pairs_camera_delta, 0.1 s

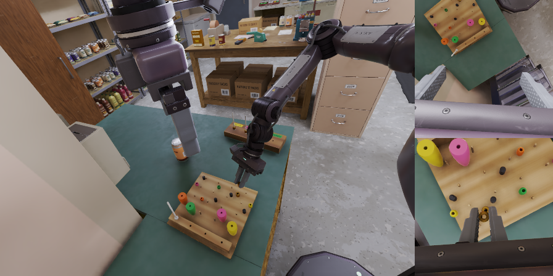R 120 166 698, -26 89 37, -59 -45 67, 14. L -45 -22 292, 17 75 64, 39 55 -74, 110. Base. Camera 677, -17 -75 -64

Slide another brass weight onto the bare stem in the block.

R: position x=+19 y=-43 z=+22 rotation rx=-0.4 ry=-0.7 rz=-1.2 grip=-14 | L: position x=+0 y=+0 z=+0 rotation rx=+0.1 ry=+0.0 rz=+0.0
